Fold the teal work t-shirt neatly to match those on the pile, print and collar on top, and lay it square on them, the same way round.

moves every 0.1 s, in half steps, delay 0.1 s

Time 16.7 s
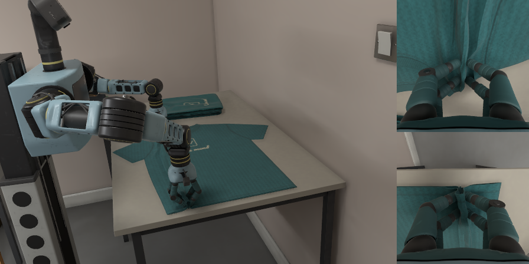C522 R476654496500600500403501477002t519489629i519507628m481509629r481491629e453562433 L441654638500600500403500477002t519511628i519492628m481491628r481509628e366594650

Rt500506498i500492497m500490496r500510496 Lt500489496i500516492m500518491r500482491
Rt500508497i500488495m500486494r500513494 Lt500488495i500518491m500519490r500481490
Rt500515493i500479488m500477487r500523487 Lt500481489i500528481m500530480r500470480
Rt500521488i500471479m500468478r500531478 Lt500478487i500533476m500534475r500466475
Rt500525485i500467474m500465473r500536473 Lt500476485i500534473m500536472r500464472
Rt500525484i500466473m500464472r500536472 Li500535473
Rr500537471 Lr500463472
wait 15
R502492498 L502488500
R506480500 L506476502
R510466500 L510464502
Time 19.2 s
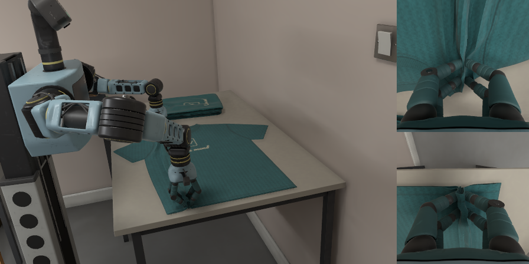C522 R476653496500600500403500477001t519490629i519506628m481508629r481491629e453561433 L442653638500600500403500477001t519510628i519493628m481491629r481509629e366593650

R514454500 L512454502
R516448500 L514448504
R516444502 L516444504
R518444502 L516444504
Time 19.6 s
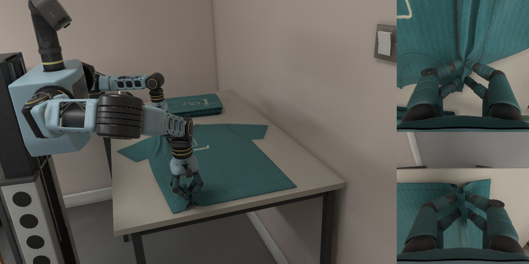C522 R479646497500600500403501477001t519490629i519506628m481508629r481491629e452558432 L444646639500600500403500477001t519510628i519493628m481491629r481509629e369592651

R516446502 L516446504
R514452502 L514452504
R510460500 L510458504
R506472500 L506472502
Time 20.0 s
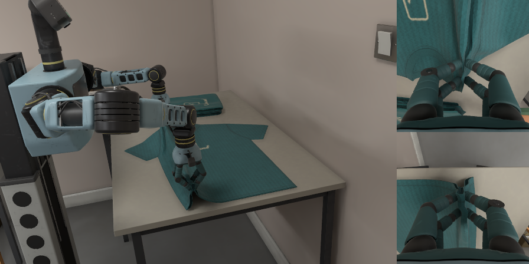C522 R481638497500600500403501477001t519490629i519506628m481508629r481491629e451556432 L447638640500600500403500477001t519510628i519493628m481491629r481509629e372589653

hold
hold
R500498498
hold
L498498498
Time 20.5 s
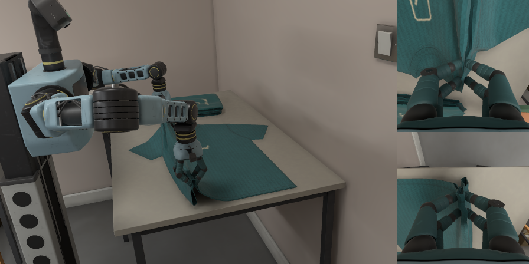C522 R482636497500600500403500477001t519490629i519506628m481508629r481491629e451555432 L447636640500600500403500477001t519510628i519493628m481491629r481509629e372588653

hold
hold
R498500498
R498500496
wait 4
R506492500 L506490502
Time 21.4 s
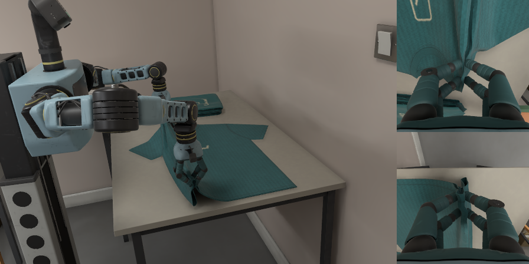C522 R482637497500600500403500477001t519490629i519506628m481508629r481491629e451555432 L447636640500600500403500477001t519510628i519493628m481491629r481509629e372588653

R516482502 L516482504
R528474504 L528474506e532442516
R536468506 L536468508e538424518
R542464506 L542462512e544428514
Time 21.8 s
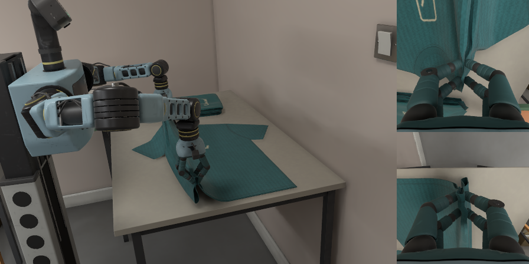C522 R485633498500600500403500477001t519490629i519506628m481508629r481491629e452554433 L451633641500600500403500477001t519510628i519493628m481491629r481509629e376581655

R546460506 L544458516e546480504
R548456506 L546454516
R550454508 L546454514
R550454508 L548454512
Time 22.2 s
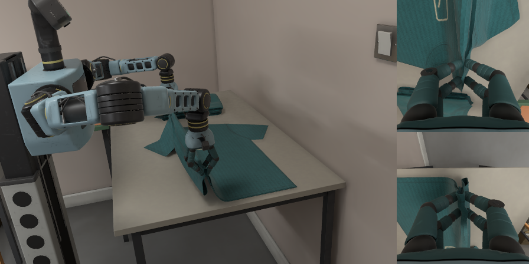C522 R494626499500600500403500477001t519490629i519506628m481508629r481491629e453552436 L459626644500600500403500477001t519510628i519493628m481491629r481509629e383581655

R550456508 L550454512
R548458506 L548456510e562520486
R544460506 L544458508e556502490
R540464504 L538462508e546488494
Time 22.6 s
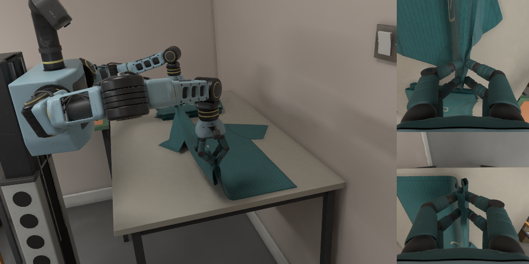C522 R502620501500600500403500477001t519490629i519506628m481508629r481491629e455551440 L467620646499600500403499477001t519510628i519493628m481491629r481509629e393586653

R532470504 L532468508e540488494
R522480502 L522478506e528490496
R512488500
hold
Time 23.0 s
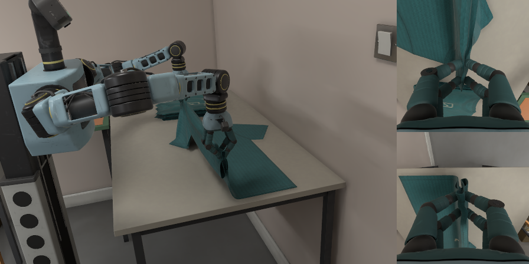C522 R506617502500600500403500477001t519490629i519506628m481508629r481491629e456550443 L471616647500600500403500477001t519510628i519493628m481491629r481509629e398584653

hold
hold
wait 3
R498496498e500490504 L498494498
R498486498e502480504 L498484498e504488498
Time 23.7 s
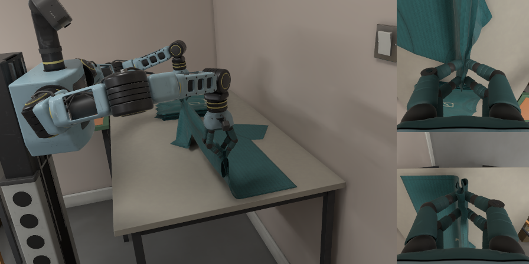C522 R506617502500600500403500477001t519490629i519506628m481508629r481491629e456550443 L471616647500600500403500477001t519510628i519493628m481491629r481509629e398583653

R498468498e502466504 L498466498e504472498
R498450496e502452504 L498448498e504456498
R496434496e500442502 L496432498e506444498
R496428496e500438502 L496428498e506440498
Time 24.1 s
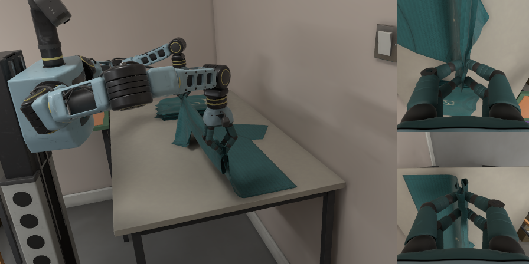C522 R506611502500600500403500477000t519490629i519506628m481508629r481491629e456543443 L471611647500600500403500477001t519510628i519493628m481491629r481509629e398578653

R498430496e500438502 L498430498e506440498
R498434498e502440504 L498434500e504442498
R500440498e502442504 L498440500e504442498
R498442498e502442504 L498440500e502442500
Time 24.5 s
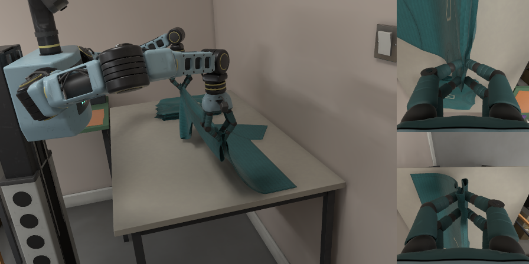C522 R506599502500600500403500477000t519490629i519506628m481508629r481491629e456533443 L471599647500600500403500477001t519510628i519493628m481491629r481509629e398568653

R498444498e502446504 L498444498e502444500
R498454498e502452504 L498452498e500450500
R498470496e504466504 Le500462498
R498486496
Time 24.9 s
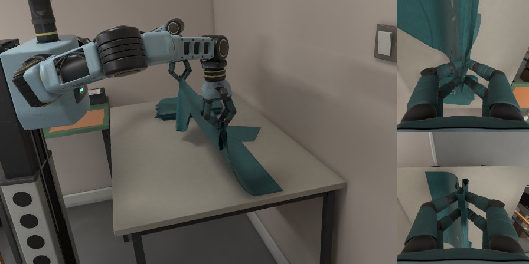C522 R506592502500600500403500477000t519490629i519506628m481508629r481491629e456525444 L471592647500600500403500477001t519510628i519493628m481491629r481509629e398560653

hold
hold
hold
L496496498
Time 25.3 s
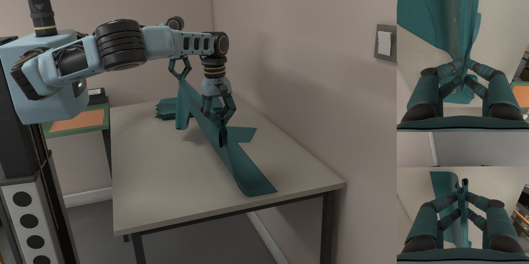C522 R506592502500600500403500477000t519490629i519506628m481508629r481491629e456524443 L471591647500600500403500477001t519510628i519493628m481491629r481509629e398558653

hold
hold
hold
hold
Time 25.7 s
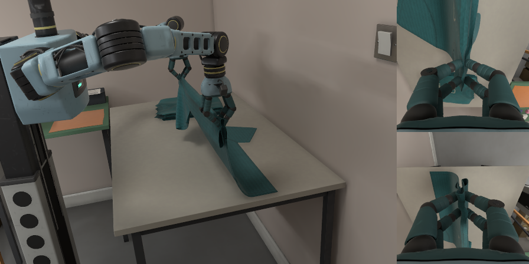C522 R506592502500600500403500477000t519490629i519506628m481508629r481491629e456524443 L471591647500600500403500477001t519510628i519493628m481491629r481509629e398558653

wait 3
R496500498 L498500498
R496510498 L498510498
R496524498 L496522498
R498536496 L496534498
R496542498 L496540500
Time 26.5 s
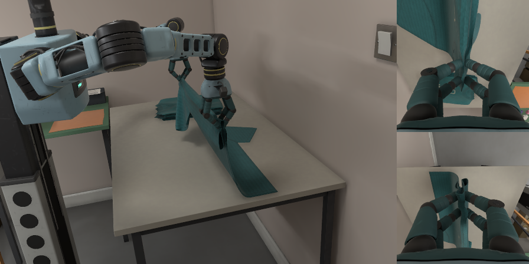C522 R506595502500600500403500477000t519490629i519506628m481508629r481491629e457525443 L471594647500600500403500477001t519510628i519493628m481491629r481509629e397559653

R496544498500500500500 L494544498
R494546496 L494546498
R494548496 L492546498
R492548496 L492548498
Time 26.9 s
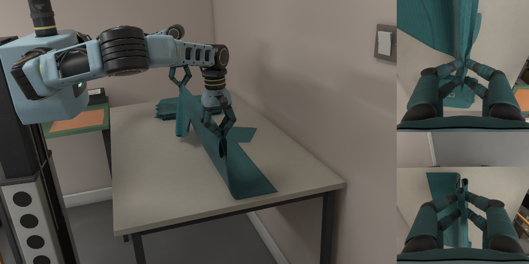C522 R505602502500600500403500477000t519490629i519506628m481508629r481491629e458528444 L471602647500600500403500477001t519510628i519493628m481491629r481509629e395560653

R490548496 L490548498
R488548496 L488548496
R480548494 L480546494
R472548492 L472546492
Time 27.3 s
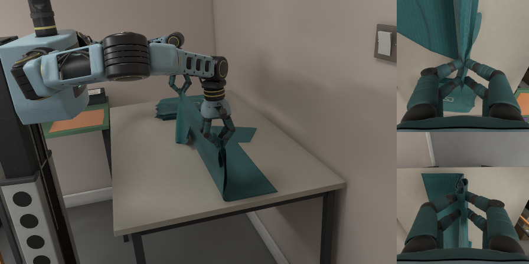C522 R503611501500600500403500477000t519490629i519506628m481508629r481491629e458531444 L469610646500600500403500477001t519510628i519493628m481491629r481509629e393561653

R464546488 L462544490500500498500
R456546488500500498500 L454544490
R450546486 L448544488
R446544486502500498500 L446544488500500498500
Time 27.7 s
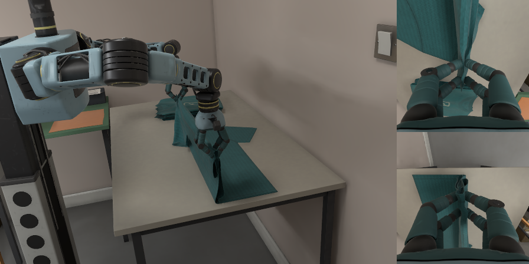C522 R498617500501600500403501477000t519490629i519506628m481508629r481491629e457534441 L463617645501600501403501477001t519510628i519493628m481491629r481509629e387557655

R444544486502500498500e490506480 L444544486
R444544486502500498500 L444542486500500496500
R446544486500500496500 L444542486
R446542486 L444542486500500496500
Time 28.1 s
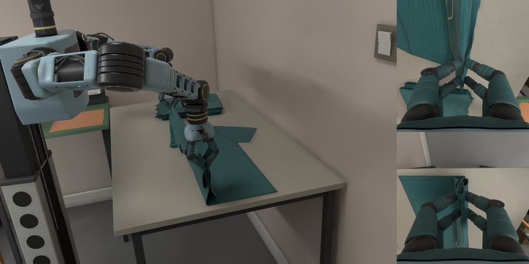C522 R488625498503600500403503477000t519490629i519506628m481508629r481491629e455535437 L454625643502600501403503477001t519510628i519493628m481491629r481509629e381549656

R446542486502500496500 L444542488500500496500
R444542486502500496500e488526478 L444540488500500496500
R444540486502500496500e484534472 L444538486500500496500
R446538486502500496500 L446536486500500496500
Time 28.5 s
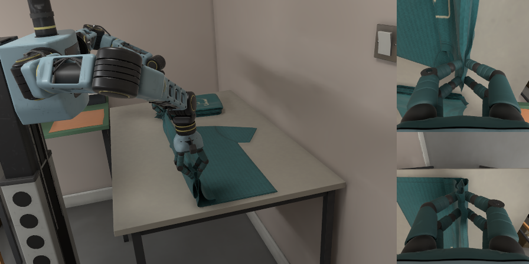C522 R481631496504600501403505477000t519490629i519506628m481508629r481491629e454538434 L447631641504600501403505477001t519510628i519493628m481491629r481509629e378540657

R460526490 L458526490
R478514494 L474514494500500498500
hold
hold
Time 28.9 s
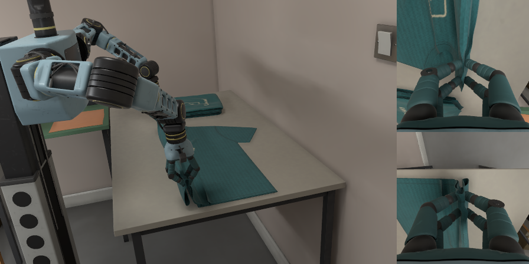C522 R477635495506600502403506477000t519490629i519506628m481508629r481491629e452541431 L442634640506600501403506477001t519510628i519493628m481491629r481509629e377536656

hold
hold
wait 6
R488506496500500498500 L490506498502500498500
R480514492500500496500e494516490 L480512496502500496500
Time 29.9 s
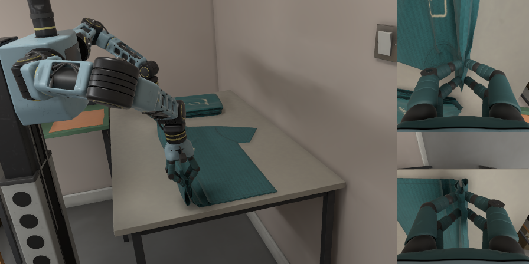C522 R476635495506600502403506477000t519490629i519506628m481508629r481491629e452541431 L442635640506600501403506477001t519510628i519493628m481491629r481509629e377536656

R470520490500500494500e486528482 L470520494e500490498
R464524490502500492500 L464522490502500494500e498482498
R460526490502500492500 L460524490502500492500
R458528490502500492500 L458528490502500492500
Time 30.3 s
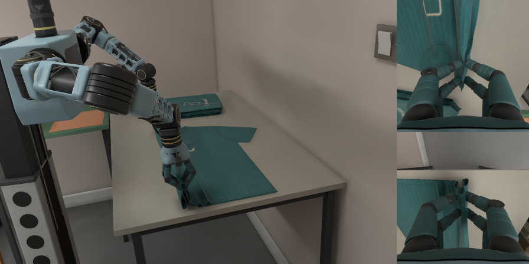C522 R472638494509600502403509477000t519490629i519506628m481508629r481491629e450545428 L438638639508600502403509477001t519510628i519493628m481491629r481509629e377533656

R456530490502500492500e482530482 L456528490502500490500
R454530488502500490500e476534476 L454530490502500490500
R450530486502500488500e472538474 L450528488502500488500
R450528486502500486500e474534478 L450528488502500488500
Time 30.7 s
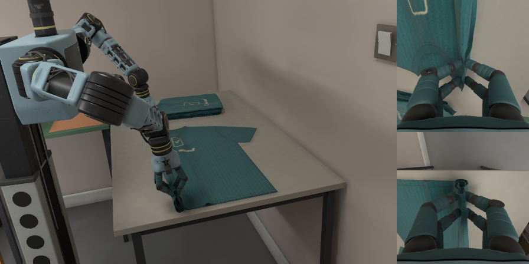C522 R466643492513599503404514477000t519490629i519506628m481508629r481491629e447549425 L431642638514599504404514477001t519510628i519493628m481491629r481509629e376531656

R450528486504500486500 L448526486502500488500
R450526488504500488500 L448526488502500488500i500535472
R450524490504500488500e468534478 L448524488502500488500
R450522490504500488500 L450522488502500488500
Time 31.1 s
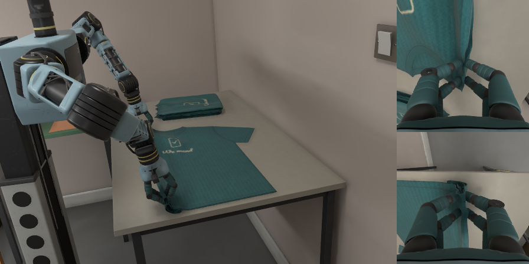C522 R459647490520598505405521477000t519490629i519506628m481508629r481491629e443554422 L424647636520598505405521477001t519510628i519493628m481491629r481508629e375530655

R452522490502500488500i500466473 L452520486502500490500m500537471
R454520490502500490500 L456518488504500490500
R460518490502500490500 L460516488504502492500
R464514492502500492500 L466514490502502492500
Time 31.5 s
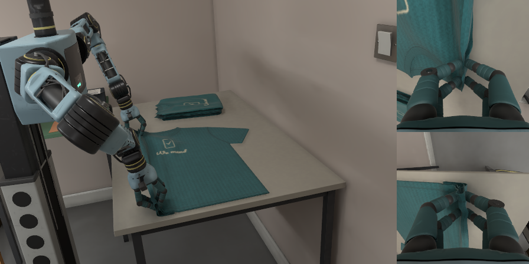C522 R451650489526596506406527478000t519490629i519506628m481508629r481491629e439559420 L417650634526596507406527477001t519509628i519493628m481491629r481508629e373531655

R474510494t500526484 L474508492
L486504496500500496500
hold
R498500498
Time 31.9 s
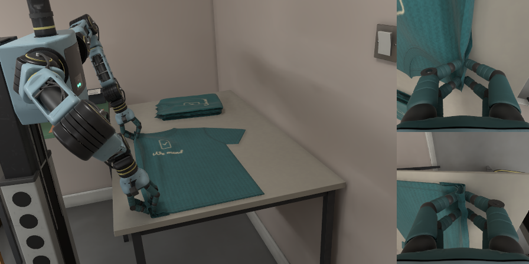C522 R448652488529596507407530478000t519490629i519506628m481508629r481491629e437560419 L413652633529596507407530478001t519509628i519493628m481491629r481508629e372532655

hold
hold
R496498498t500524486i500468476m500466475r500535474 L494498498t499478487i500533475m500535474r500466475
R494498498t500521488i500472480m500470479r500531478 L492498498t499480489i500530479m500532478r500469478
R492498496t500515493i500479488m500477487r500524486 L492496498t500486494i500522487m500524486r500477487
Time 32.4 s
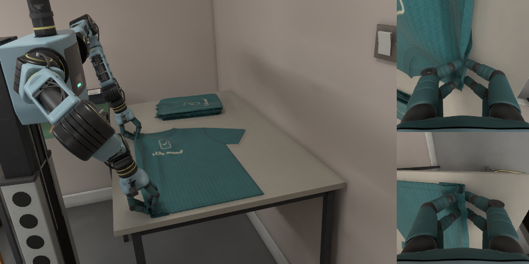C522 R448652488529596507407529478000t519489629i519506628m481508629r481491629e437560419 L413652633529595507407530478001t519509628i519492628m481491629r481508629e372532655

R490496496t500501499i500498498m500496497r500505497 L490496498t500501500i500503498m500505497r500496498
R490496496t500491502i500513503m500511502r500490502 L490496498t500510503i500489502m500490502r500510502
R488496496t500490502i500515503m500513502r500488502 L488496498t500512503i500486503m500488503r500513503
R488496496t500486502i500519503m500518503r500483502 L488494498t500515502i500482502m500483502r500517502
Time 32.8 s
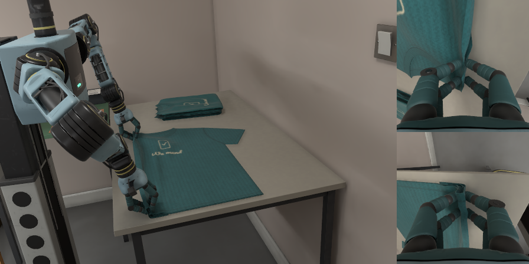C522 R447652488529596507407530478010t519485630i519511629m481512629r481488630e436560418 L412651633529595507407530478010t519515630i519488629m481488630r481512629e372531655

R488494498t500493501i500510502m500510502r500491501 L488494496500500502500t500507501i500490501m500491501r500510501
R486494498500500502500t500494500i500507500m500507500r500493500e486504490 L488494496t500505500i500493500m500493500r500507500
R486494496t500496500i500505500m500504500r500495500e484504490 L486494494t500503500i500496500m500495500r500504500
R486494496500500504500e486504494 L486492496500500504500r500503500
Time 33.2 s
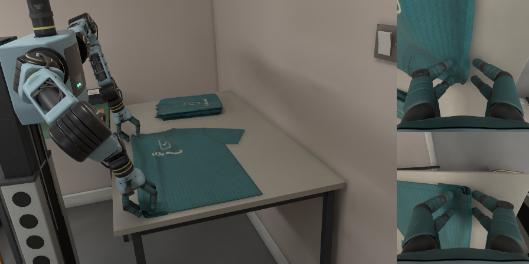C522 R445651487528596507407529478034t519475631i519525631m481525631r481475631e435561417 L410651632528596507407529478034t519525631i519475631m481475631r481525631e372530655

R488492496t500497500i500503500m500503500r500497500 L486490496t500503500i500497500m500497500r500503500
R490490498500500504500r500498500 L488490498498500504500
R490488498t500498500i500502500m500503500r500498500 L490488498498500504500t500502500i500497500m500498500r500503500
R490486498498500504500m500502500 L492488496498500504500i500498500r500502500
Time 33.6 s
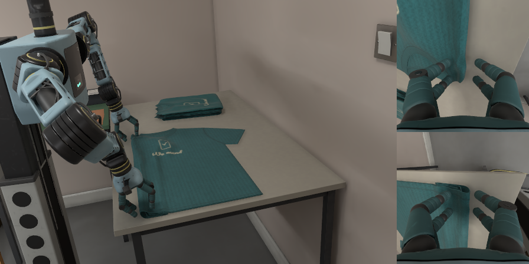C522 R443650487526596507406527478041t519471631i519528631m481528631r481472631e434560416 L408649632526596507406527478040t519529631i519472631m481472631r481528631e371528654

R492486498498500504500t500499500 L492486496
R492484496498500504500i500501500r500499500 L492484496500500504500m500499500
R492484496 L492484498500500504500
R494488498500500502500 L494488498
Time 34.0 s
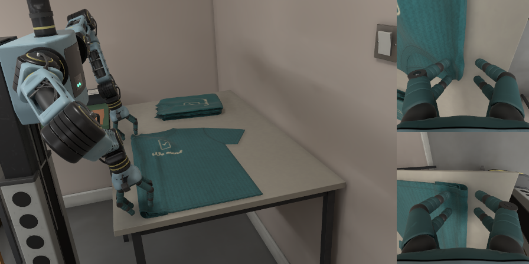C522 R442647487524597506406525478043t519470631i519529631m481530631r481471631e433559415 L407647631524597506406525478043t519529631i519470631m481471631r481530631e372525654

R496494498500500502500 L496492498
hold
hold
hold
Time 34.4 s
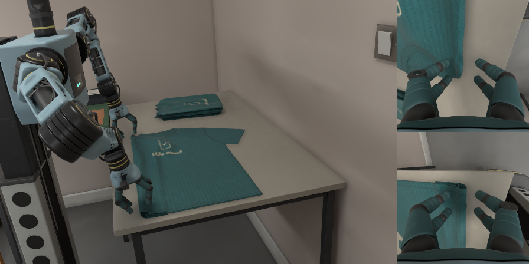C522 R441646486523597506406524477043t519470631i519530631m481530631r481470631e433559415 L407646631523597506406524478043t519529631i519470631m481470631r481530631e372524654

R506478502498500504500t500498500i500502500m500502500r500498500 L508478500498500506500t500502500i500498500m500498500r500502500
R514458506498500510500t500496500i500505500m500504500r500496500 L520458502498500510500t500505500i500495500m500495500r500505500
R532448512496500514500t500496500i500504500m500504500r500496500 L538448504496500514500m500496500
R550452516496500518500t500495500i500506500m500506500r500494500 L554452508496500518500t500505500i500495500m500495500r500505500
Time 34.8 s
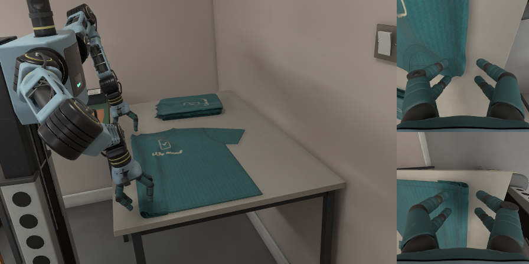C522 R443642487520598505405520477049t519467631i519533631m481532631r481468631e433556415 L409641632519598505405520477050t519533631i519467631m481467631r481533631e374519652

R572464520496500518500i500504500 L576464512496500518500i500496500m500496500r500504500
R592472526496500520500t500496500i500505500m500505500r500495500 L596472516496500518500t500504500i500495500m500495500r500505500e598470482
R602482528498500518500t500497500i500503500 L606482514496500516500
R604488530498500516500t500496500i500503500m500503500r500497500e558484548 L610490514496500514500t500503500i500496500m500496500r500504500
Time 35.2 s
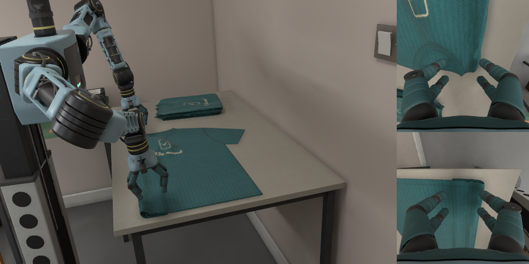C522 R456637491509600502403509477059t519463631i519538631m481537631r481463631e441553420 L422636635509600504403509477059t519538631i519462631m481463631r481538631e388513650

R600492528498500514500e554488550 L608496512494500512500i500498500r500502500
R594494526498500510500i500503500m500502500r500498500e550490550 L600498512494500510500t500502500i500498500r500502500
R586498522498500508500i500502500m500502500r500498500 L590498512496500508500
R574498520500500506500 L576498510496500506500m500499500e530538506
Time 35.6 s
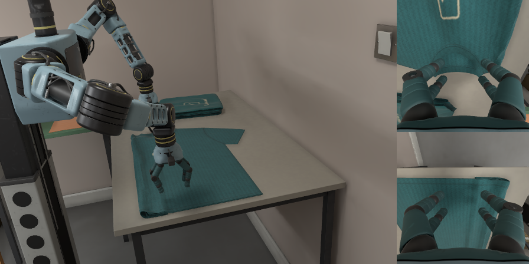C522 R471636495502600500403502477064t519460631i519540631m481540631r481461631e449552428 L438636637502600501403502477063t519540631i519460631m481460631r481540631e397517650

R550500512500500504500 L552498508e522526504
R526500506 L528498502e512514502
hold
hold
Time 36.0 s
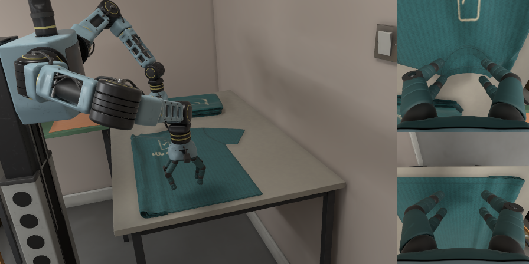C522 R478637497500600500403500477064t519460631i519540631m481540631r481460631e451552431 L445636639500600500403500477064t519540631i519460631m481460631r481540631e399520651

hold
R500498498
hold
L500496506502498500500
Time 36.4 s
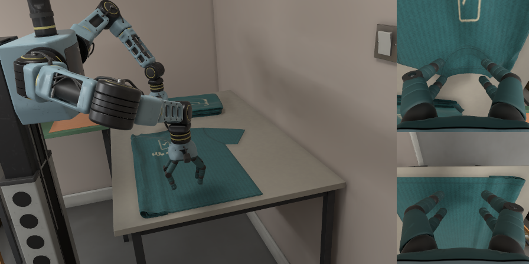C522 R478636497500600500403500477064t519460631i519540631m481540631r481460631e451552431 L445636639500600500403500477064t519540631i519460631m481460631r481540631e399520651

L506490524504496498500e478510510
L512482548508494494500e458524518
L518478572510492490500e430544528
L520478588510490490500e414568532
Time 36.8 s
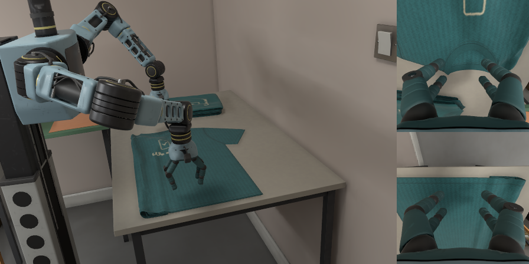C522 R478636497500600500403500477064t519460631i519540631m481540631r481460631e451552431 L447634645502600503403503475064t519540631i519460631m481460631r481540631e394523653

L520484590510488490500e410598530
L522496578508486494500e418628524
L528512554504488498500e438656510
L538524522498494502500e468674494
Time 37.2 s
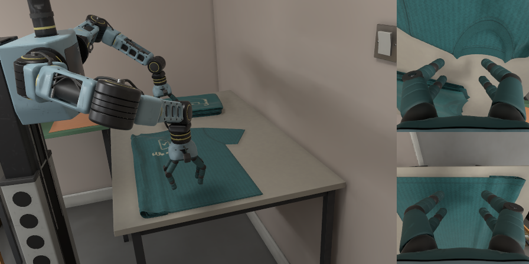C522 R478636497500600500403500477064t519460631i519540631m481540631r481460631e451552431 L450633658506600507405508468064t519540631i519460631m481460631r481540631e380540657

L554530486494500506500e506676478
L568526452492508508500e540662464
L578518430492512508500e564638456
L578506422494516506500e574608454
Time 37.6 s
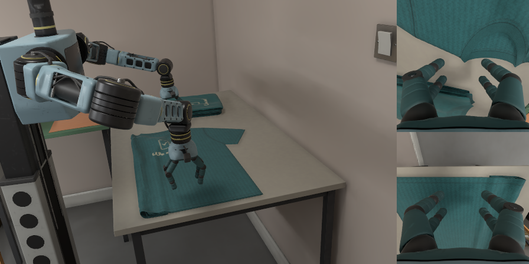C522 R478636497500600500403500477064t519460631i519540631m481540631r481460631e451552431 L459637654503600502405503470064t519540631i519460631m481460631r481540631e383565653

L566498430496514506500e568576458
L548494446498512504500e554548468
L526494468e534526480
L512496484
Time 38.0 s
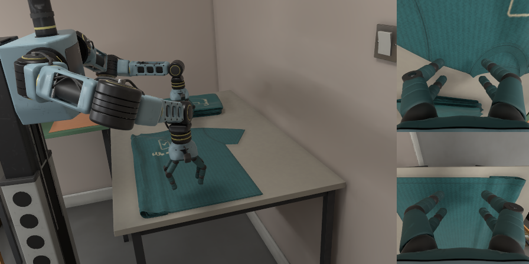C522 R478636497500600500403500477064t519460631i519540631m481540631r481460631e451552431 L469637645500600500403500476064t519540631i519460631m481460631r481540631e392575647

hold
hold
hold
R514502502 L500504500
R528504506 L504510500
